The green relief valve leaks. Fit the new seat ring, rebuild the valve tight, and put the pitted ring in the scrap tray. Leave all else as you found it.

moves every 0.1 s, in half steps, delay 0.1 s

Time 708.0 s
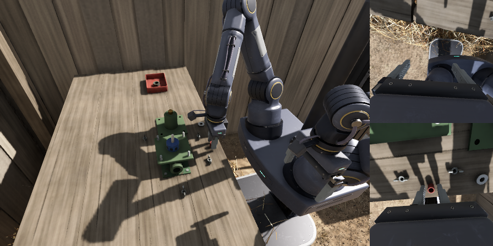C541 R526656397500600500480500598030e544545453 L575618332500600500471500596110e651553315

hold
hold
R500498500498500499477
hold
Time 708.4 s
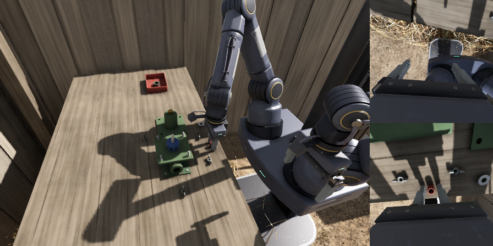C541 R526657397500600500480500598030e544545452 L575618332500600500471500596110e651553315

R502500501500500500500
hold
hold
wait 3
R502488501
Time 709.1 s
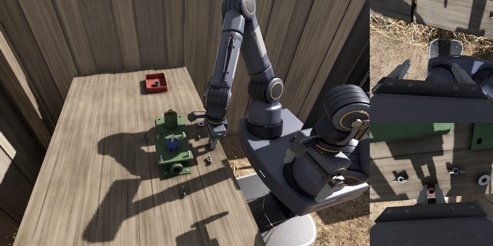C541 R526657397500600500480500598017e544546452 L575618332500600500471500596110e651553315

R498472499
R478448491
R457430483
R435418474
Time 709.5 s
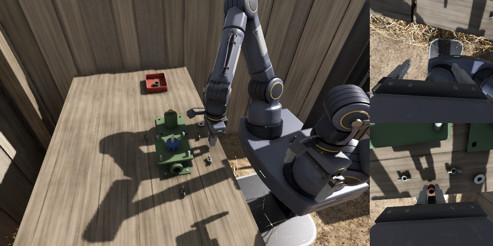C541 R524651396500600500480500598017e546545454 L575618332500600500471500596110e651553315

R419416466
R411418463e469516482
R412426465e462518477
R416436467e461520470
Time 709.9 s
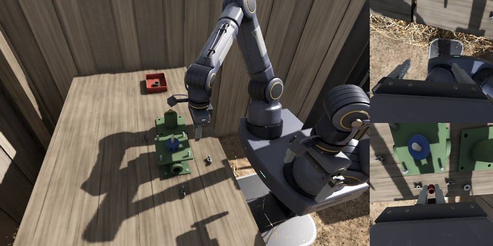C541 R508633389500600500480500598017e543546453 L575618332500600500471500596110e651553315

R428450471
R442472478
R457490483
R476504490
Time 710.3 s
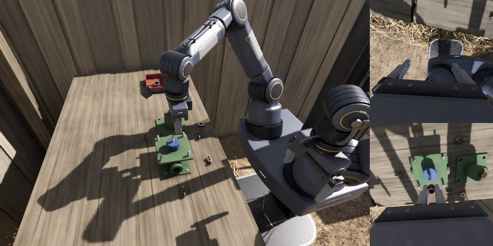C541 R491623383501600500480500598017e535550446 L575618332500600500471500596110e651553315

R495510497
R502508501
hold
hold
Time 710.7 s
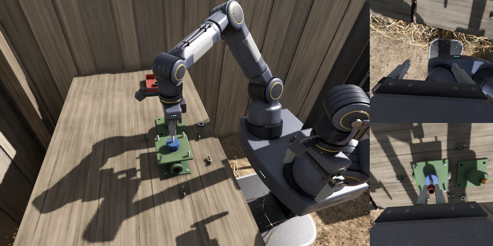C541 R488624381500600500480500598017e533552444 L575618332500600500471500596110e651553315

hold
R502500501
R502502501
R501504503
R501506503
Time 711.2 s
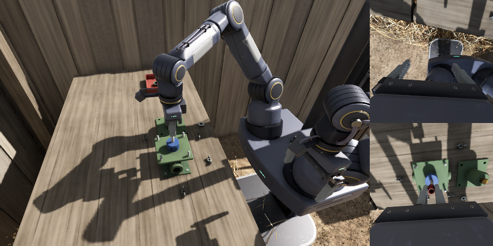C541 R488625381500600500480500598017e533552444 L575618332500600500471500596110e651553315

R502506501
R502506501
R501508503
R501508503
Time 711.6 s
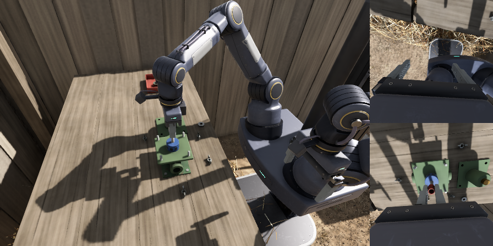C541 R488626381500600500480500598017e533552444 L575618332500600500471500596110e651553315

R502508501
R502508501
R502508501
R502510501
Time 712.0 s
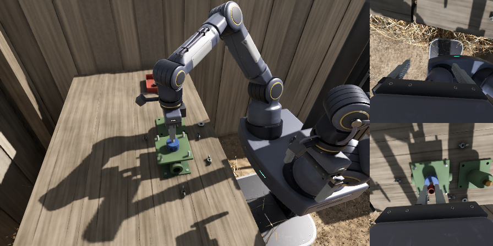C541 R488629381500600500480500598017e532552444 L575618332500600500471500596110e651553315

R501510503
R501508503
R502508501
R502508501
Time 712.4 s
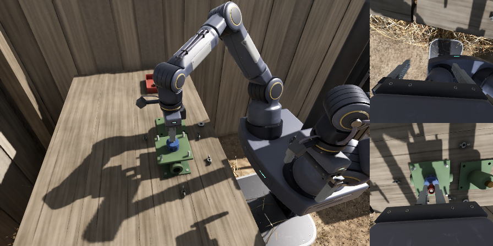C541 R488631382500600500480500598017e532553444 L575618332500600500471500596110e651553315

R502508501
R502508501
R502510501
R502510501
